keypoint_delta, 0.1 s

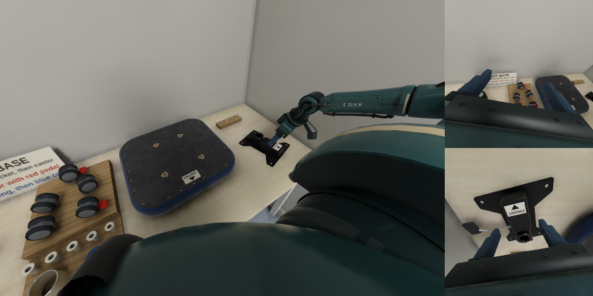R 236 441 484, -25 94 23, -67 0 -74, 80. L -529 4 13, -28 41 87, 96 7 28, 110. Base. Head -34 46. Camera 519, 0 72 69, 100 0 0

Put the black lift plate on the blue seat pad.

R495526504495501497501499503 L500500500 B500500500 E501500
